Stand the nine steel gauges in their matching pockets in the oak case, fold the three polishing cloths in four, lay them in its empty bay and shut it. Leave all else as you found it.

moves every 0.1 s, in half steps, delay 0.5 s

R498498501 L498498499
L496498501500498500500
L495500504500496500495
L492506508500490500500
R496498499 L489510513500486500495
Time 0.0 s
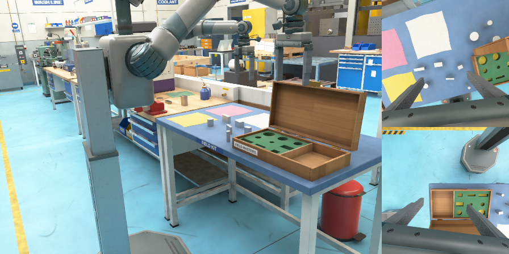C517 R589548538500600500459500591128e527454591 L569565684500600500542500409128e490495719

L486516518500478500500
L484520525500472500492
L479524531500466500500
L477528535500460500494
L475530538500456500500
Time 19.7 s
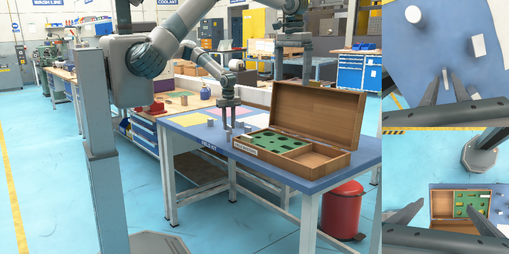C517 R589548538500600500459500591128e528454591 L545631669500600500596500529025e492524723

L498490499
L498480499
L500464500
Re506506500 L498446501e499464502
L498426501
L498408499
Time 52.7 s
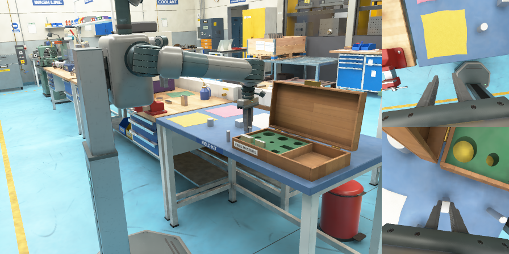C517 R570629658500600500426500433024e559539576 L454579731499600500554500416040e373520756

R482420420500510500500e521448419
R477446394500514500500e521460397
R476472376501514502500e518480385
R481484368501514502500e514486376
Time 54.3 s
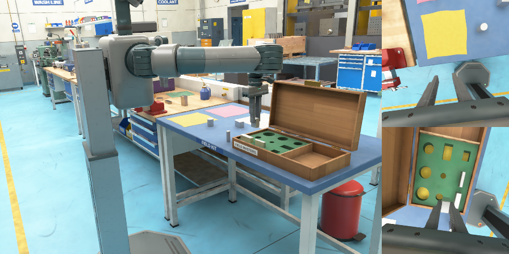C517 R572606607500600500418500443024e562523521 L454579730500600500554500416040e373521756

R531516388
R527536408
R517552439
R507560467
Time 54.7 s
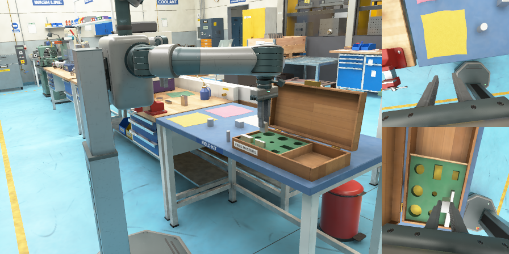C517 R578606587500600500417500444024e557523504 L454579730500600500554500416040e373520756

R503552487
R499538496
R498520499
R498508499
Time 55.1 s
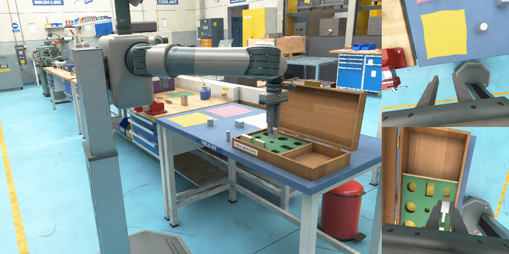C517 R583610569500600500416500446024e551524493 L454578730500600500554500416040e373520756

hold
hold
hold
hold
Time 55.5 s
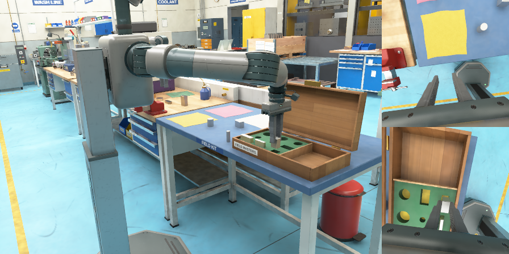C517 R584617568500600499416499446024e551528493 L454579730499600500554500416040e373520756

hold
R498496501
R499496502
hold
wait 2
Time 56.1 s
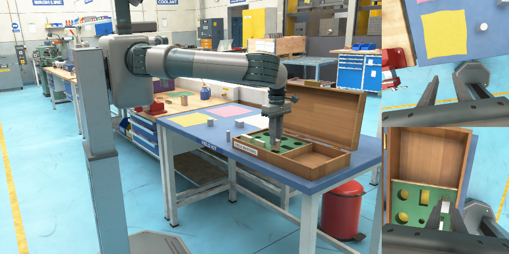C517 R584618568500600499416500446024e551528493 L454579730499600500554500416040e373520756

hold
R498498499
R498502499
R498508499
R498510499
R498512499
R498510499
R498510499
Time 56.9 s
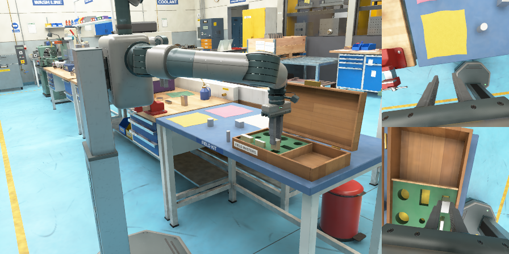C517 R584618568500600499416500446024e551528493 L454579730499600500554500416040e373520756

R498510499
R498512499
R498512499
R500510500
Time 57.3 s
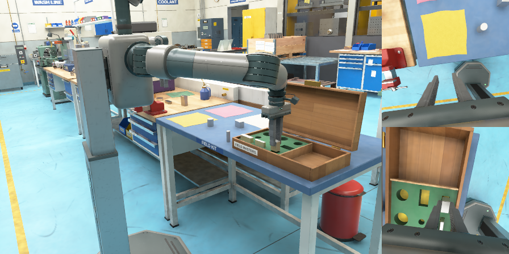C517 R584620568500600500416500446024e551529493 L454579730499600500554500416040e373520756

R500510500
R500510500
R498512499
R498512499
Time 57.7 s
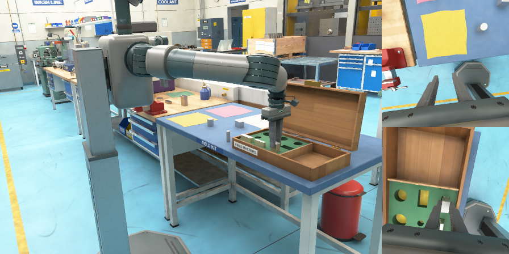C517 R584623568500600499416499446024e551530494 L454579730499600500554500416040e373520756

R498510499e504498507
R498508499
hold
R499496498
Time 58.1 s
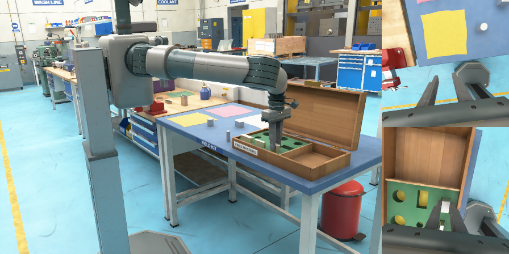C517 R584624568500600500416500446024e551531494 L454579730499600500554500416040e373520756

hold
hold
hold
hold
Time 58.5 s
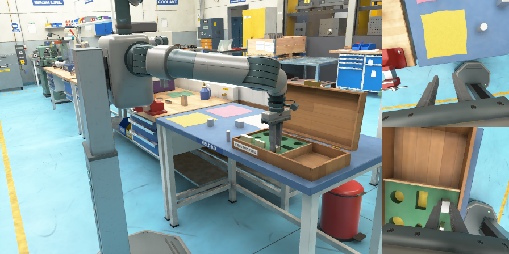C517 R584626568500600500416500446024e552531494 L453578730500600500554500416040e373520756

hold
R498496499500500500510
R498498499500500500509
hold
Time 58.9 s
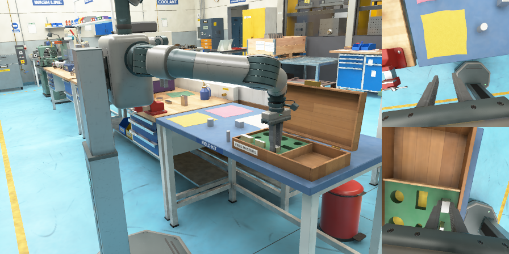C517 R584626568500600499416499446024e552531495 L454579730499600500554500416040e373520756

hold
hold
hold
hold
hold
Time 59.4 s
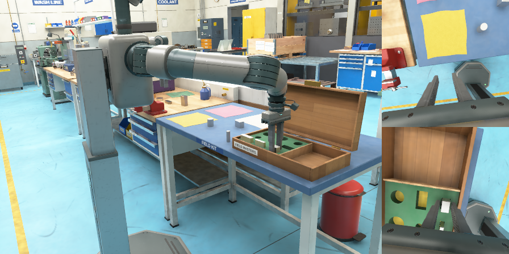C517 R584626568500600499416499446033e552531494 L454579730500600500554500416040e373520756

R498492499
R498482499
R498464499
R498446501
R499426502
R495412512
R485414537
R475426567
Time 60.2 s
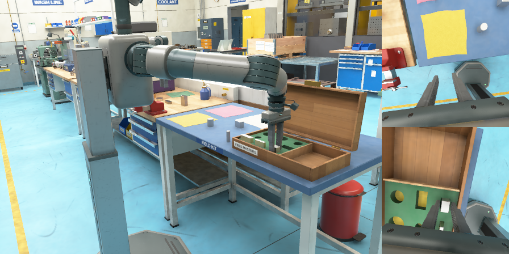C517 R584624568500600499416499446033e551530494 L454579730499600500554500416040e373520756

R464452595
R460474611e543488588
R458490619 Le504500501
R457498622
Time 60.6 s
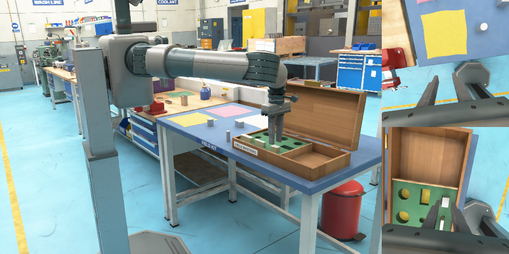C517 R583614569500600500416500446033e551525493 L454579730499600500554500416040e373520756

R455500622
R455502622
R455502622
R455500622
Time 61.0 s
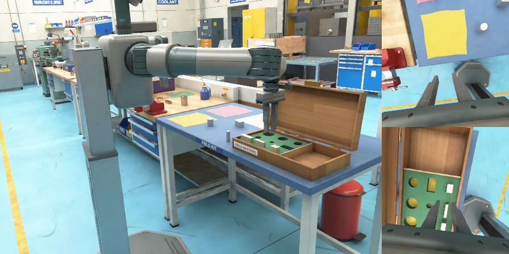C517 R579606583500600499416500446033e557523505 L454579730499600500554500416040e373521756

R455500622
R455500622
R455502622
R455502622e502508628
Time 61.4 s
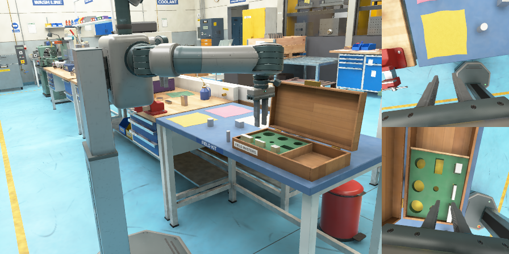C517 R571607605500600499416499446033e562523522 L454579730499600500554500416040e373520756

R457502624e496508630
R462500625502502499503e491506625
R470500624e485506626
R481500626502506499504
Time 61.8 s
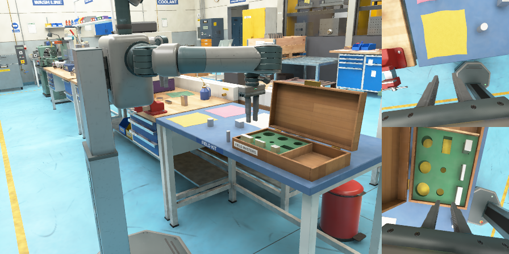C517 R566607622500600499416499446033e565525541 L454579731499600500554500416040e373520756

R493500626501508498500
R504502628501510498505
R510502628501512498500
R515502629502512499505
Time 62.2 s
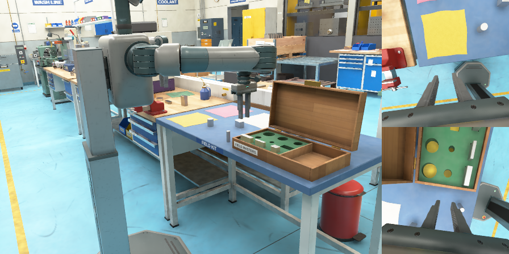C517 R559607641500600499416499446036e564526560 L454579731499600500554500416040e373520756

R517500628502512499500
R516502626502512499504
R516504620503512497500e425512635
R515508608503512497500e420512626
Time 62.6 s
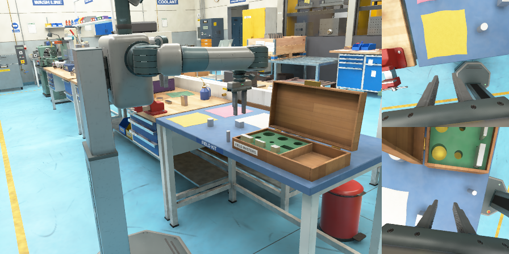C517 R559608664500600499413499450045e559528580 L454579731499600500554500416040e373520756

R511522578e432518600
R507536548501506498500
R504540522
R504536505
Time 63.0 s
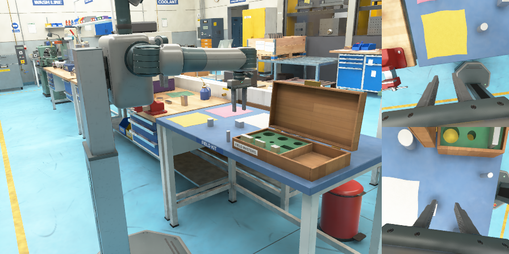C517 R561609684499600499410499456054e550530600 L454579731499600500554500416040e374520756

R502522499
hold
hold
hold
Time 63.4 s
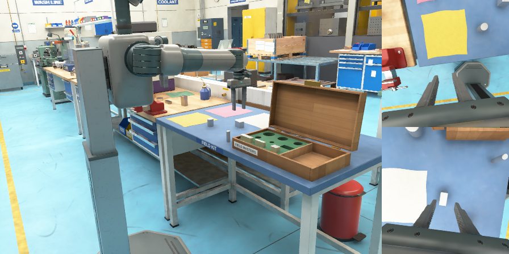C517 R563612694500600499409499459054e541533613 L453579731500600500554500416040e374520757

hold
hold
hold
hold
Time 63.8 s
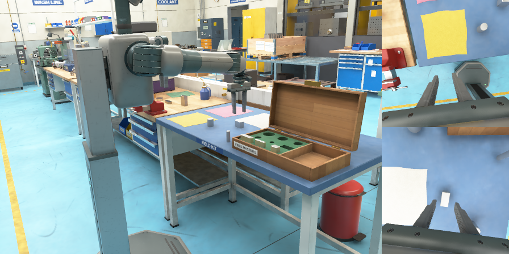C517 R563616695500600499408500460054e540535613 L454579730500600500554500416040e374520757

R498498494
hold
R498496492
R498496494
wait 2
R499504496
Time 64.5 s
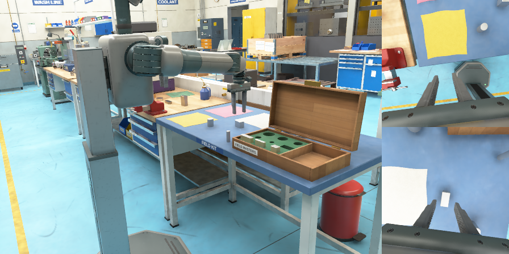C517 R563616695500600500408500460054e540535613 L454579731500600500554500416040e374520757

R499510496
R499524496
R499534496
R497546497
R499554498
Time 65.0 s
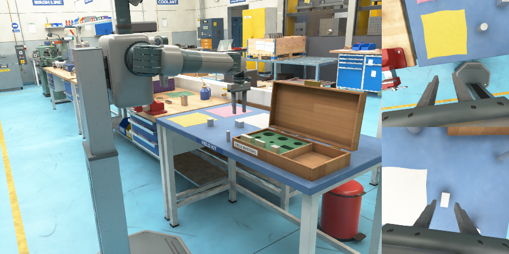C517 R563616694500600500408500460054e541535613 L454579730500600500554500416040e374520757

R498556499
R499552498
R499540496
R498528494
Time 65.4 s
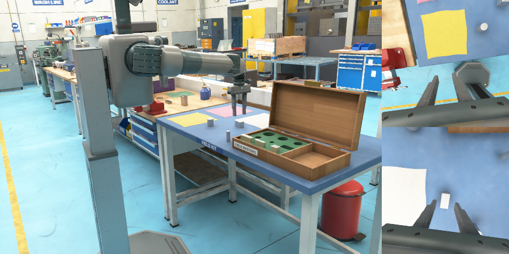C517 R563622694500600499408500460054e539538613 L454579730500600500554500416040e374520757

R499514496
hold
hold
hold
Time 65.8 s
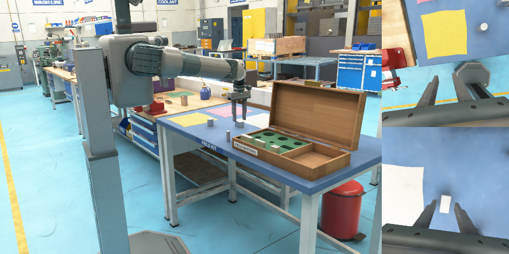C517 R563630694500600499408500460054e536543615 L454579731500600500554500416040e374520757

hold
R497498497500500500460
R497498497500500500460
R497498497500500500460
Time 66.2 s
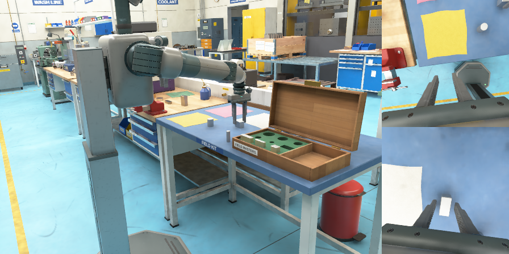C517 R563632694500600499408500460054e536545616 L454579730500600500554500416040e374520757

R499498496502500499490
R499498496502500499490
R499498496500500500490
R499498496500500500500
hold
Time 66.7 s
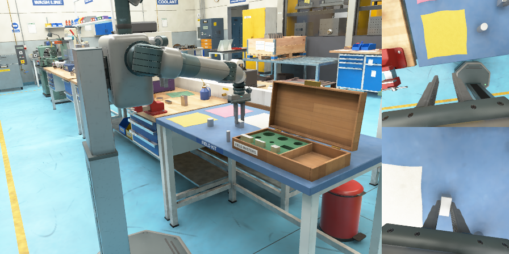C517 R563632694500600499408500460030e536545616 L454579730500600500554500416040e374520757

hold
hold
hold
R499490496
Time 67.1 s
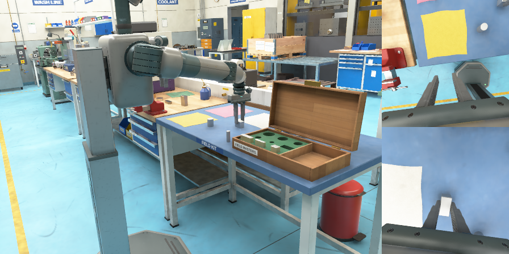C517 R563632694500600499408500460030e536545616 L453579731500600500554500416040e374520757

R499478496
R497460497
R497438497e514462496
R496418495e519448493
R497398490
R496390470500498500500
